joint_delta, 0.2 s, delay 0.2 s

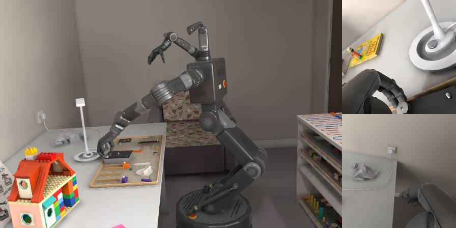R joints 105 61 -63 102 -82 83 -133, 461 -226 478, -5 41 -91, 99 12 0, 96, tips 15 -12 123, 21 106 124, 4 106 125, -13 107 122, -28 104 102. L joints 55 87 -82 96 43 -39 71, 412 571 56, 0 0 -100, -83 -55 0, 16, tips 16 -31 124, 24 -62 126, 6 -61 125, -10 -43 56, -22 -42 51. Torso joints 284. Base. Camera -649 1992 696, 41 -88 -24, -91 -40 -7

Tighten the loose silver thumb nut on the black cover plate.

L500501500499504503494507t499504500i500496500m500497500r500500500l500500500 B500500500
